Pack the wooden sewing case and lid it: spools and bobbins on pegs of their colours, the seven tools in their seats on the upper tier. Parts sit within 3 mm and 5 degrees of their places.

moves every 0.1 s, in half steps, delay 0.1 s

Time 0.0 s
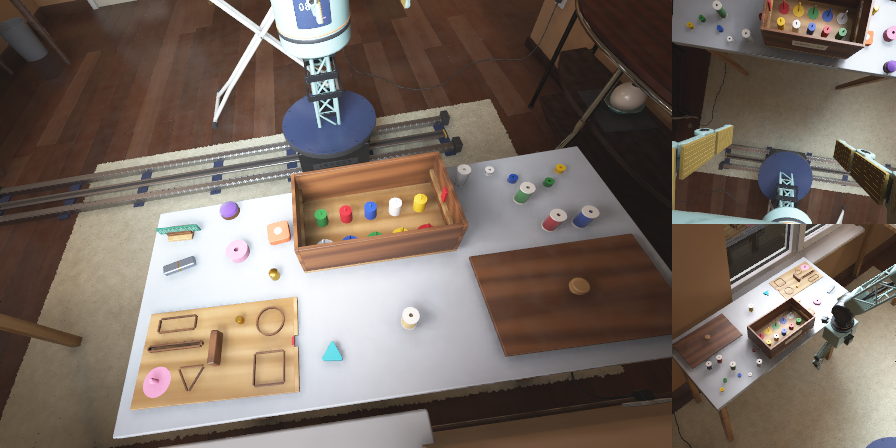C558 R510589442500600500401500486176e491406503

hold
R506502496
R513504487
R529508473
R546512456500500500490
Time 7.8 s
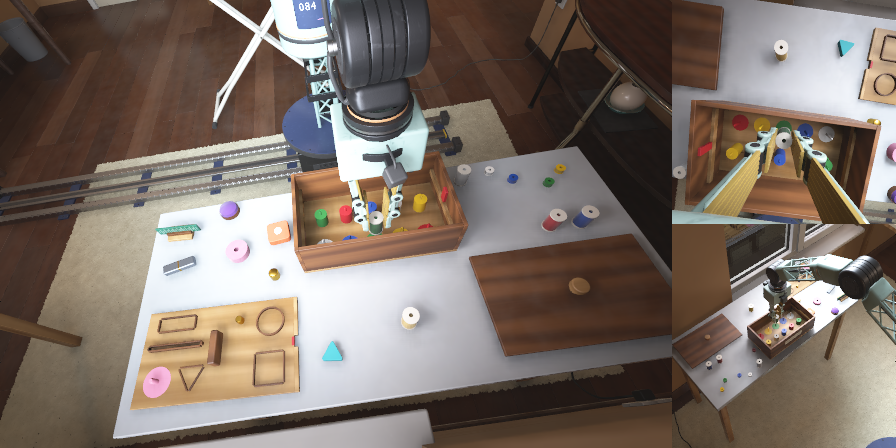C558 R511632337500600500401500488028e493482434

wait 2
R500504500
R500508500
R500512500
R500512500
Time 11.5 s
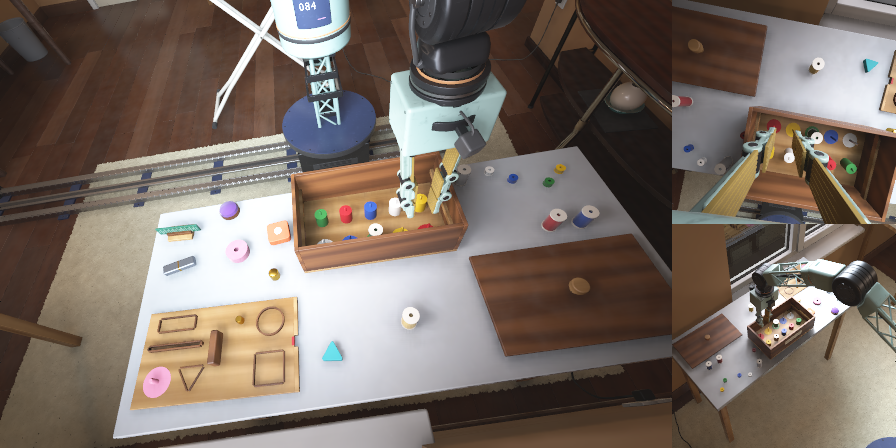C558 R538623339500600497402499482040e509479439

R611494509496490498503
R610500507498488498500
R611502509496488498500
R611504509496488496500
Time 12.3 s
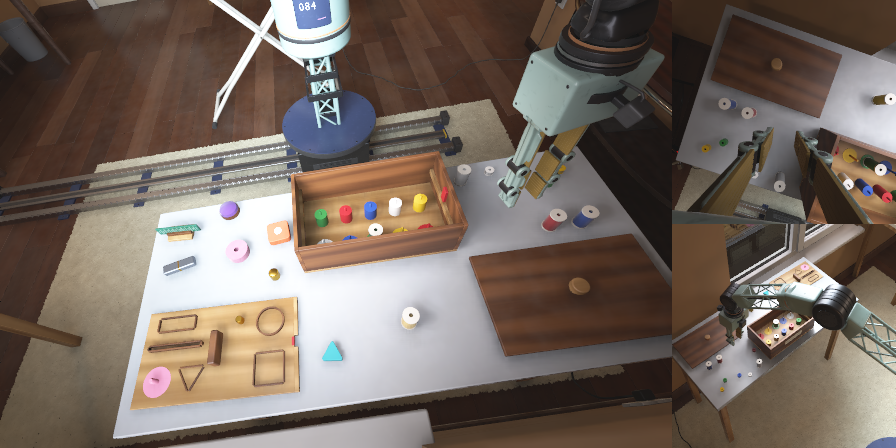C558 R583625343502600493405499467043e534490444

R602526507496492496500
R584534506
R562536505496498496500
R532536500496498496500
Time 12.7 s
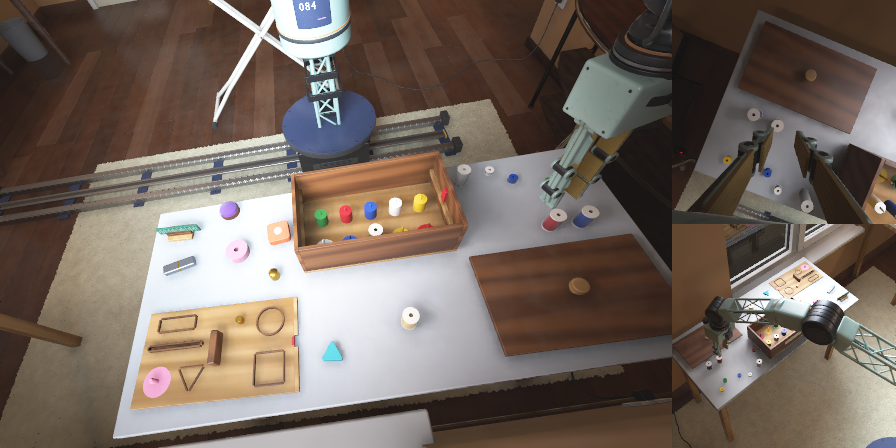C558 R601631344503600491407499464043e544500446

R512532499
R500524498
R498514500
hold
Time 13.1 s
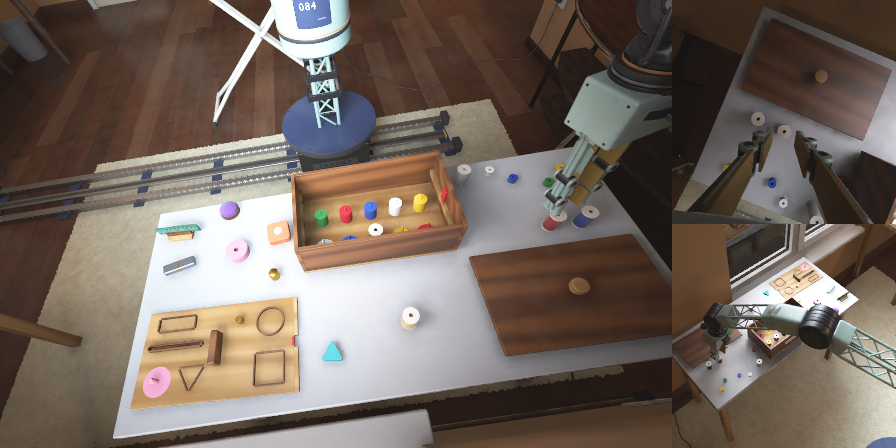C558 R602636344504599490407500463043e545503445

hold
hold
R500508500
R500518500
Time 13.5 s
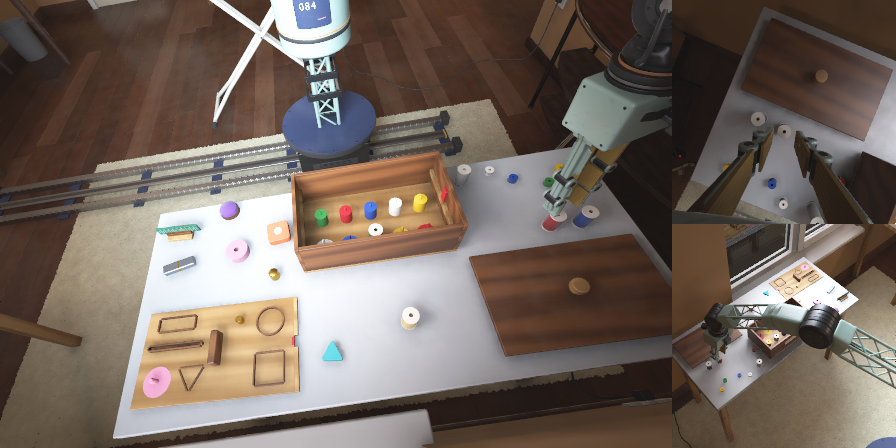C558 R602636344504599490407500463043e545503445

R498532500
R498538500
R498538500
R500530500
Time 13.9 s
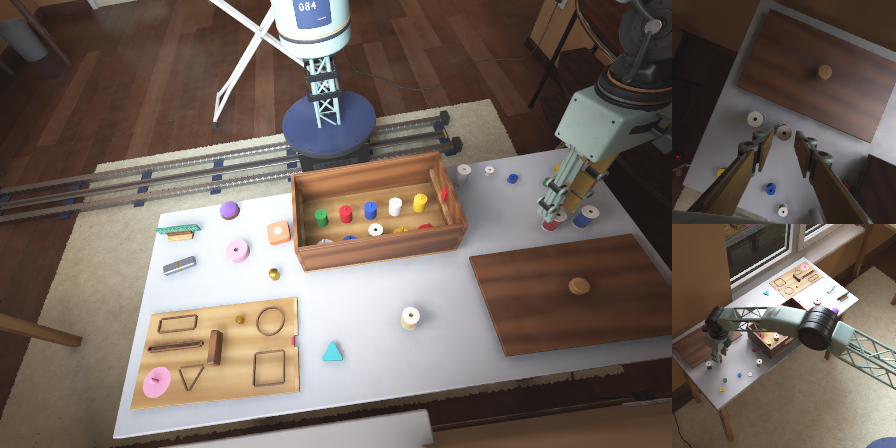C558 R602644344504599490407500463043e545508444

R500516500
R500508500500500500480
R500504500
R500504500
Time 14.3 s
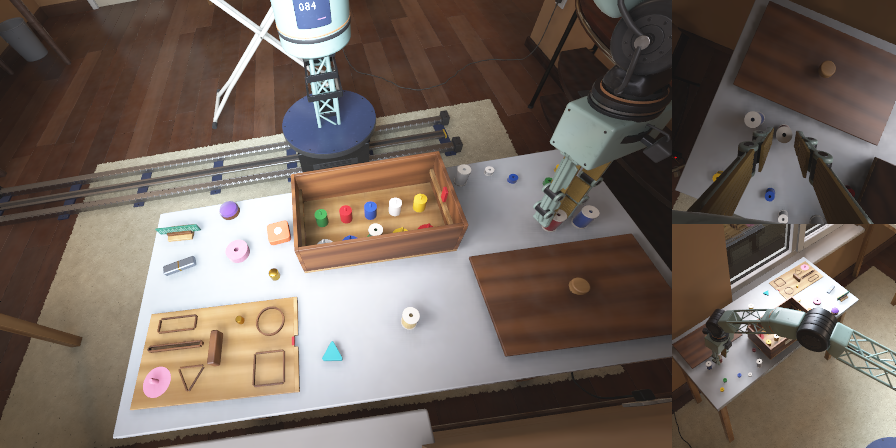C558 R602646344504599490407500463041e546509444

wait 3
R500502500500500500491
hold
hold
R500490500
R496476500
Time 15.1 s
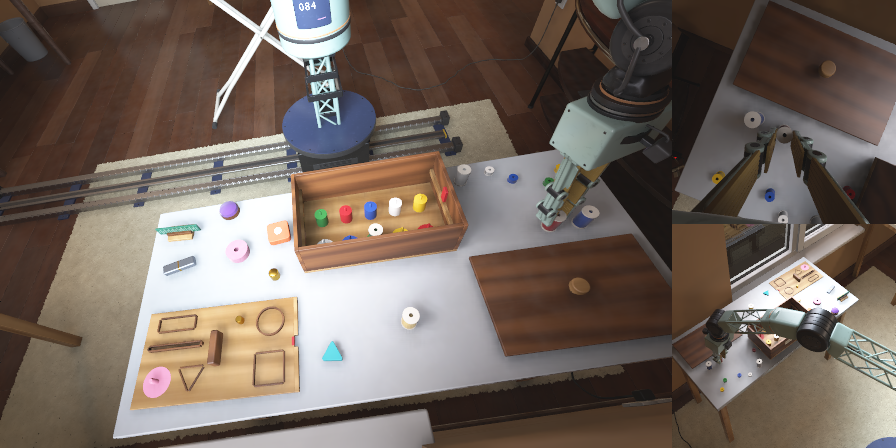C558 R602646344504599490407500463029e546509444

R480454501500498500500
R462440498500494500500
R438430497502488500500
R422428498502484500500
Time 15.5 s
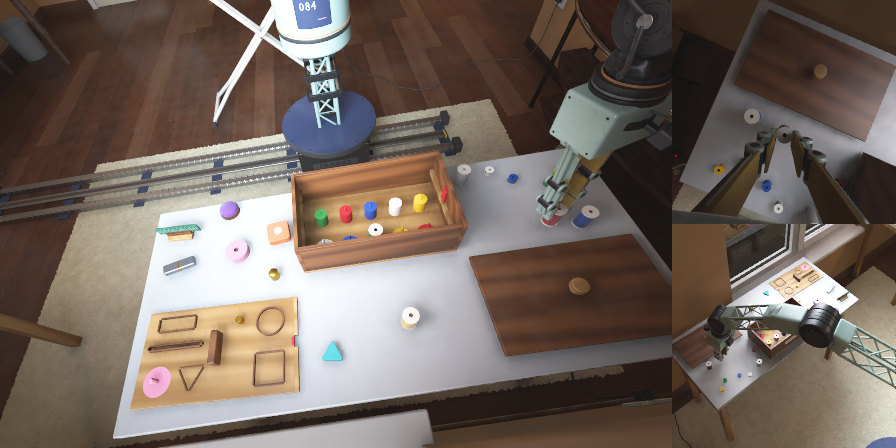C558 R595635344505599489409500459029e541497445

R410432498502480502500
R406434499502478502500
R404444497504476502500
R400448497504472502500
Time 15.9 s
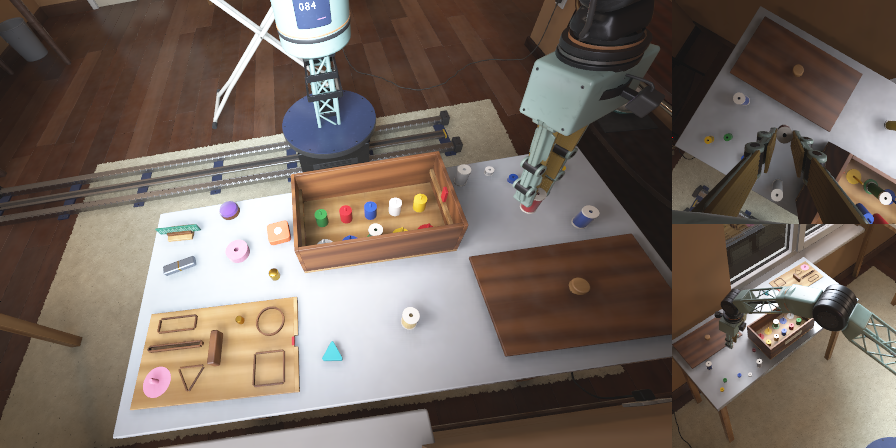C558 R576622344506599490416500446029e528480446

R396456495502470502500
R394464495502472502500
R390480495502472502500
R392496495502474502500
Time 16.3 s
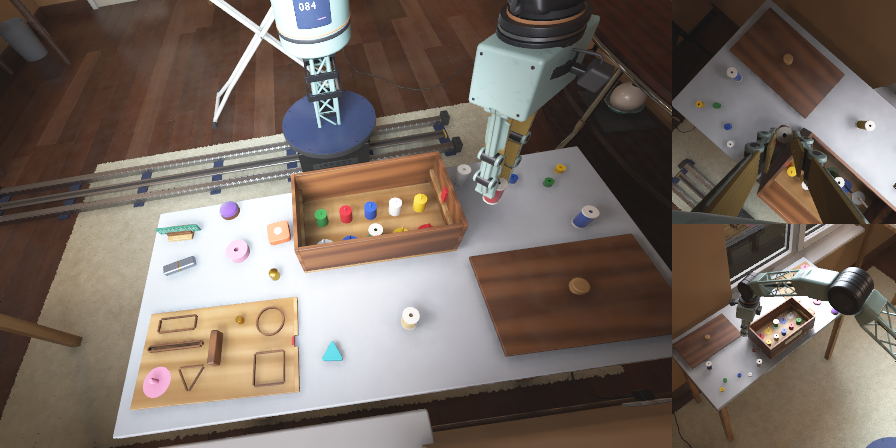C558 R557614343508599491427500431029e514470446

R406524497502480502500
R426548498502488502500
R452566498500494502500
R474570499500496502500
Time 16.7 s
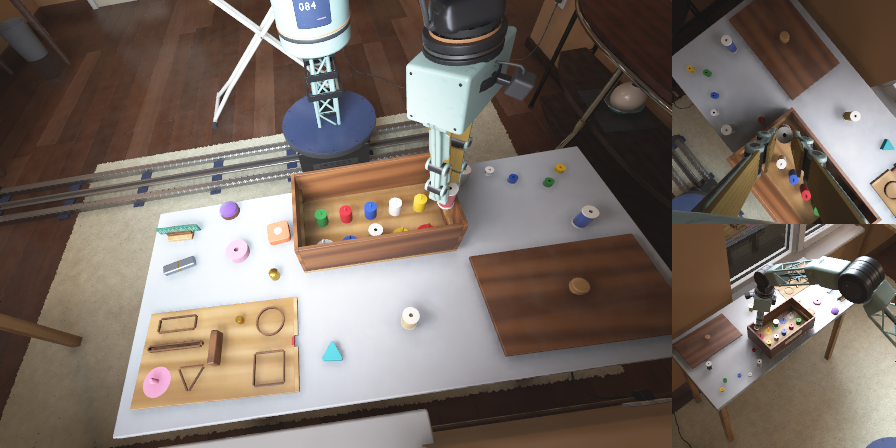C558 R538622342509599494437501422029e504472442

R490558500
R498540500498500502500
R500522502
R500512500
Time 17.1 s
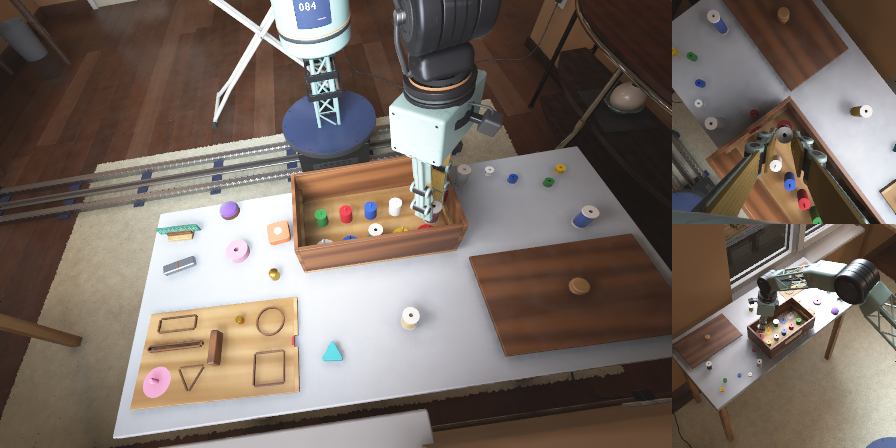C558 R537631342508599494438500422029e505477439

R500506500
hold
hold
R500504500
R500508500
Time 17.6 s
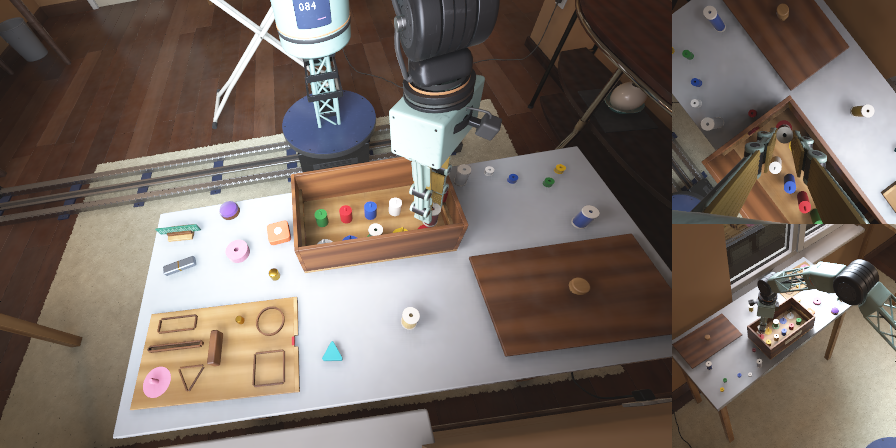C558 R536632342508599493438500422029e505477439

R500512500
R500512500
R500514498
R500516498
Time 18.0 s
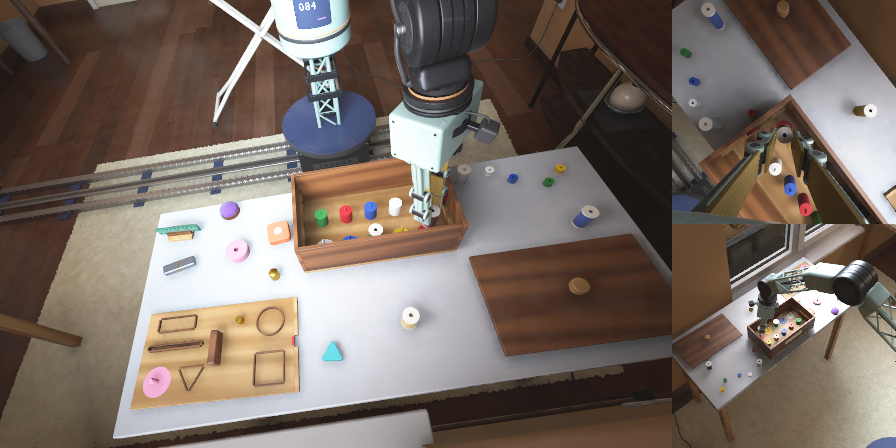C558 R536635342508599493438500422029e505479438

R500518500
R500522500
R500526500
R500528500
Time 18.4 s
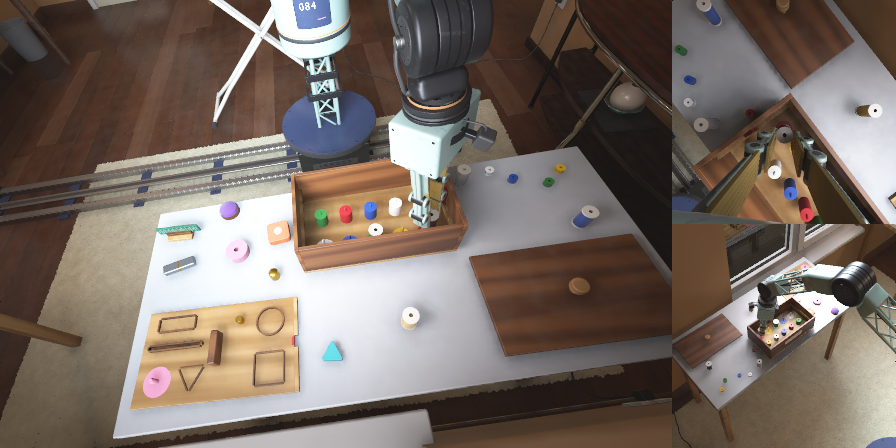C558 R536639342508599493438500422029e505482437

R500522500
R500516500
R500512500
R500508500
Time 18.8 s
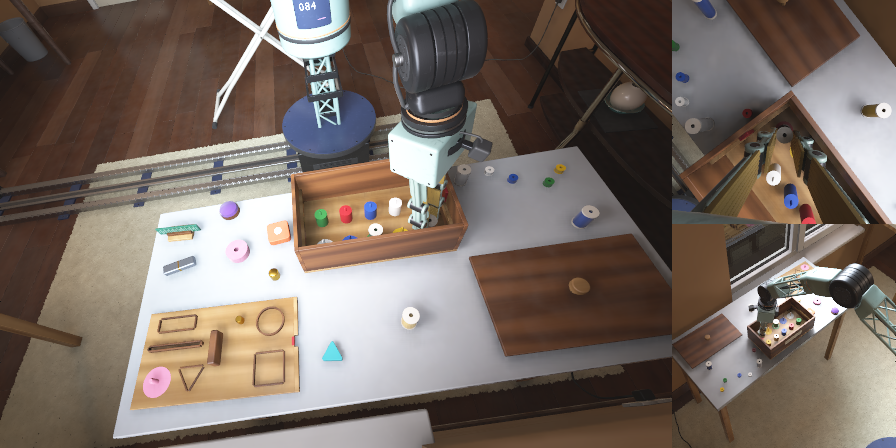C558 R536643342508599493438500422029e506484436

hold
hold
R500500500500500500510
R500500500500500500505
hold
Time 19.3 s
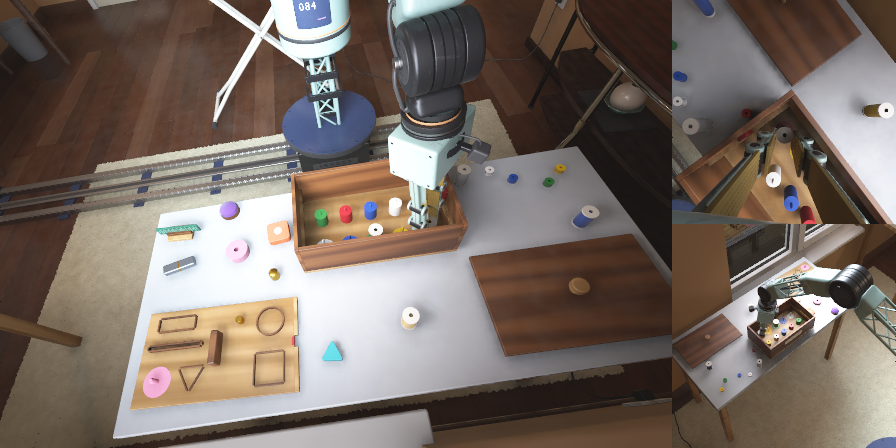C558 R536644342508599493438500422032e506485436

hold
hold
hold
R500490500
R500474500
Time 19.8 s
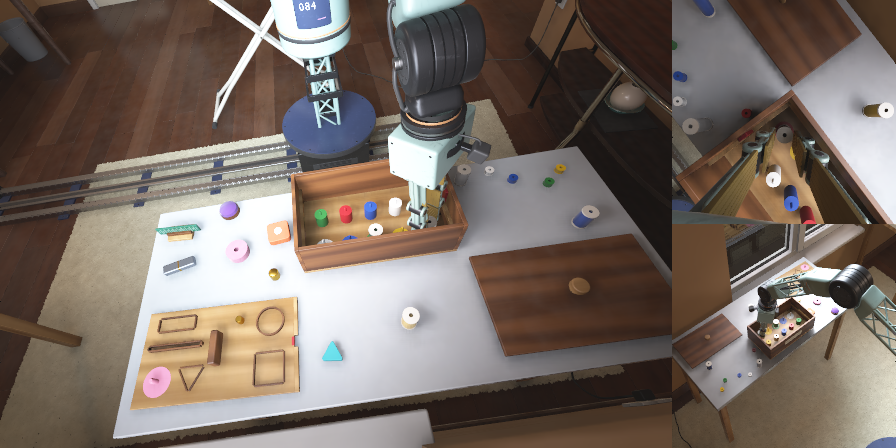C558 R536643342508599493438500422034e506484436

R500444500
R500424500
R500414500
R504420502
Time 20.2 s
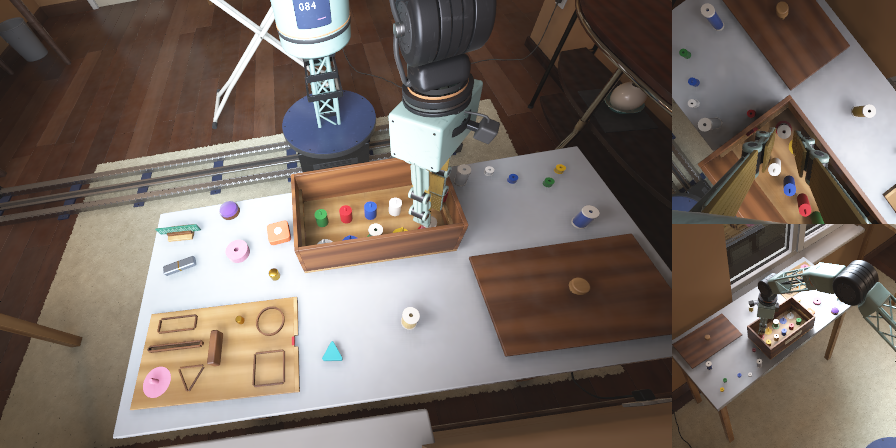C558 R536629342509599492438499422034e505475440

R522438501502502500500
R546456502500506500500
R576476500500510500500
R600486501500514498504
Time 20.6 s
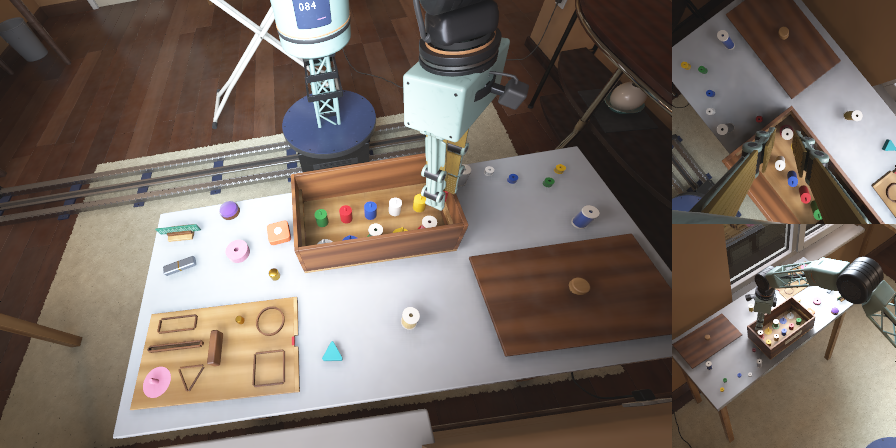C558 R545619342509599492435500424034e509471443

R612494502498518498500
R614502502498522498506
R616506502496524496500
R616508500496526496500
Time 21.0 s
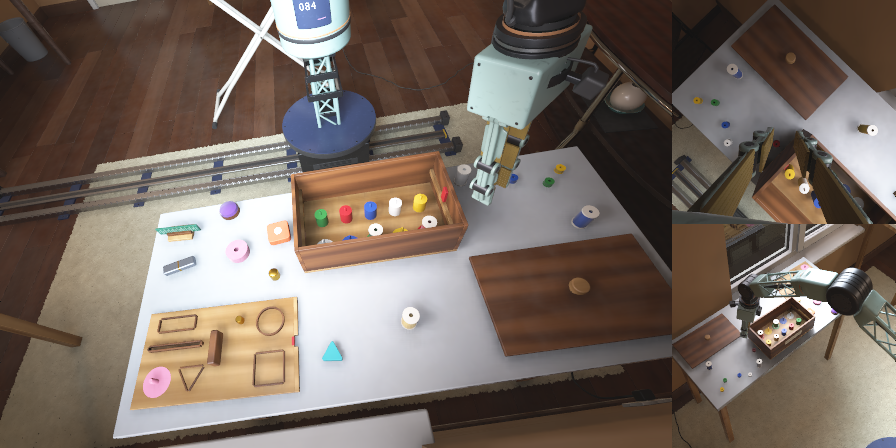C558 R568619343508599490424500435041e522476446

R614512502496526496500
R614516502496526496500
R614520502496524496500
R614524502494522496503
